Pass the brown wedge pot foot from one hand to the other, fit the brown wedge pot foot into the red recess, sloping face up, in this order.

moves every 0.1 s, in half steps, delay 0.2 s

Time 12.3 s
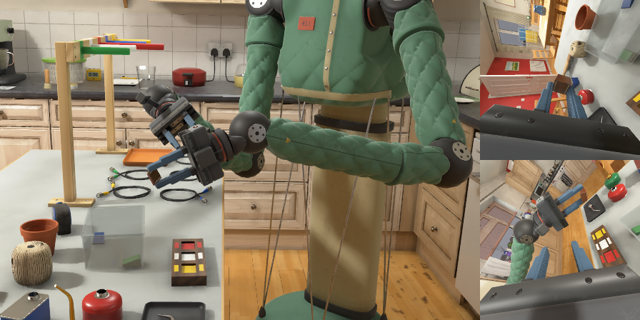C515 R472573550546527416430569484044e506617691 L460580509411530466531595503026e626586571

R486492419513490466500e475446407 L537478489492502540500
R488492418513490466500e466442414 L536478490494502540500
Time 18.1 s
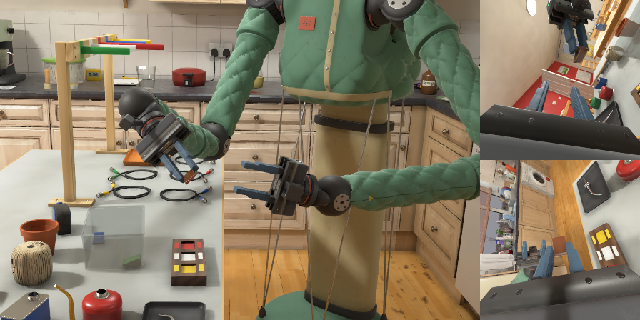C515 R475585524554556438425566494025e477599673 L501581513409473467474596494042e667584581

R495536534504494541500
R496540536503496539500
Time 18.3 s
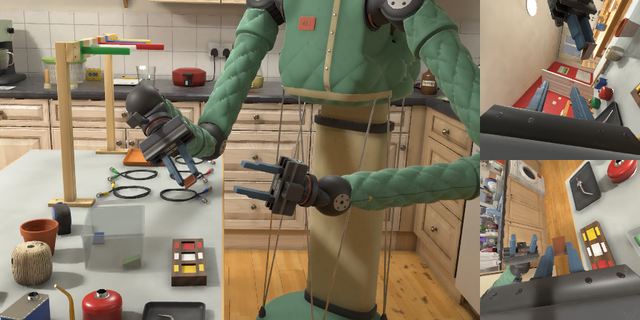C515 R475589527547564439417555493025e474600676 L501580513409473467474596494042e667584580

R496542536503496539500
R496546536505496538500e481506524
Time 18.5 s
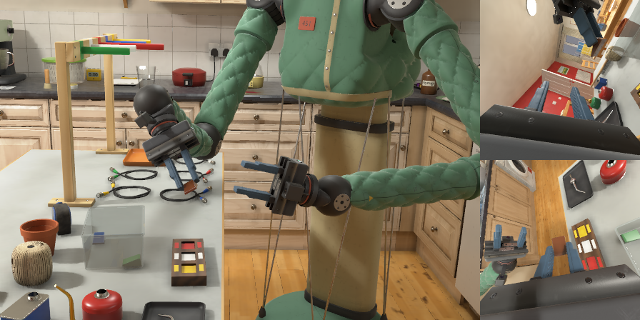C515 R475593531538571441410542492025e471601680 L501581513409473467474596494042e667584580

R495546534505496538500e484504522
R495550534504496537500e485504524
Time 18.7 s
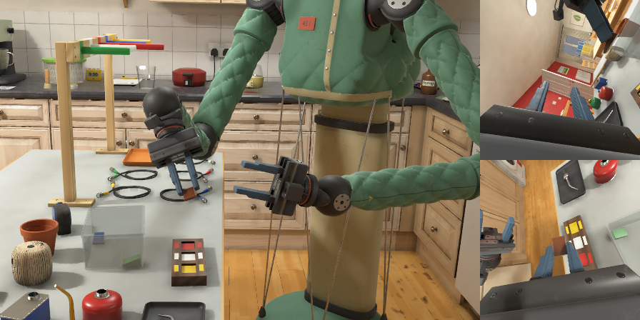C515 R474598534529577442405529492025e468602683 L501580513409473467474596494042e667584580

R495552532504496537500e484504525
R496558527503496528500e491508521
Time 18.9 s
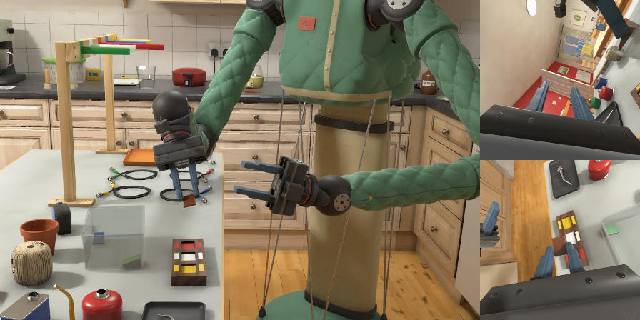C515 R474603537519581444402516491025e467603687 L501580513409473467474596494042e667583580

R497562520502496521500e500508516
R498562513502498512500
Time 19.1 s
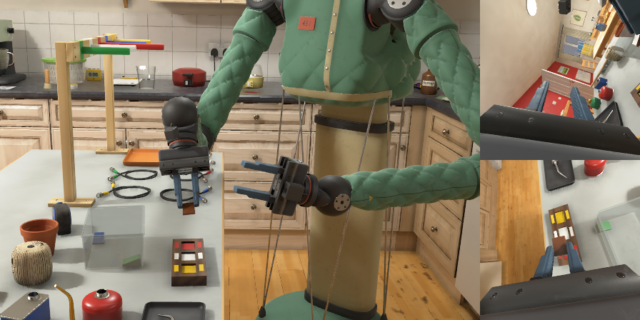C515 R473609540511583445401506489025e465604690 L501580513409473467474596494042e667584580

R499554507
R500544504
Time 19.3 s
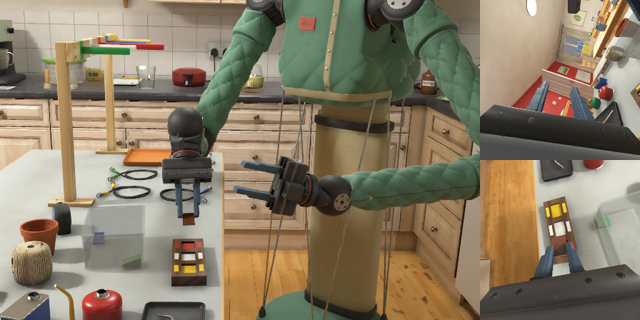C515 R473616541507584446401500488025e465605693 L501580513409473467474596494042e667584580

R499530503498500501500
R499518503
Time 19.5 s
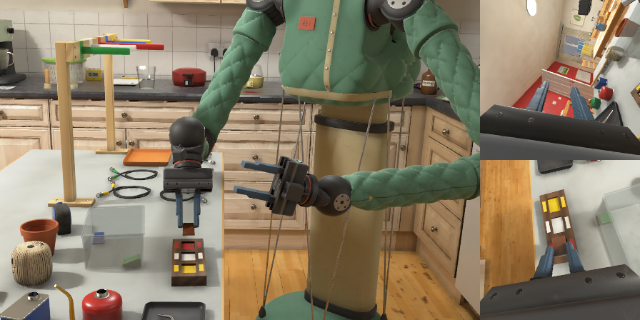C515 R473621541506584446401500488025e466606694 L501581513409473467474596494042e667584580

R499510503
R499502503
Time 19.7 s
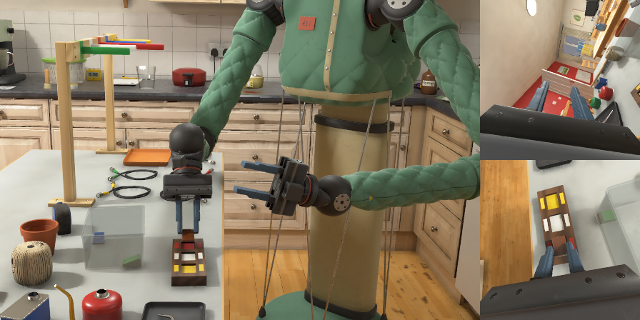C515 R473624541506584446401500488025e466606695 L501581513409473467474596494042e667584580

hold
R501498502
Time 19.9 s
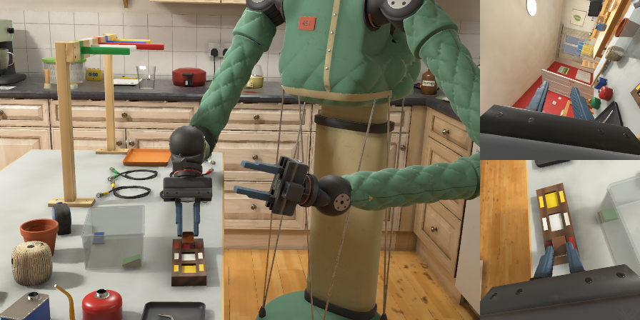C515 R473625541506584446401500488025e466606695 L501580513409473467474596494042e667584580

hold
hold
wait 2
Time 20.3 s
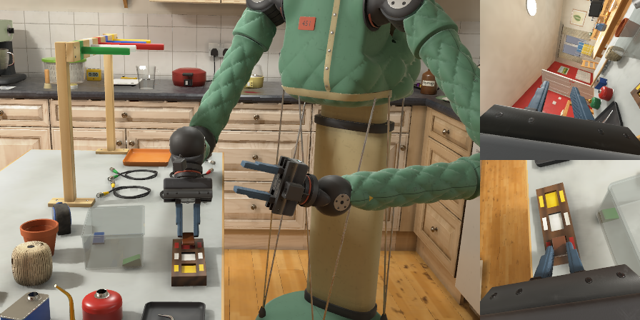C515 R473625541506584446401500488025e467606695 L501580513409473467474596494042e667584580

hold
L501496502
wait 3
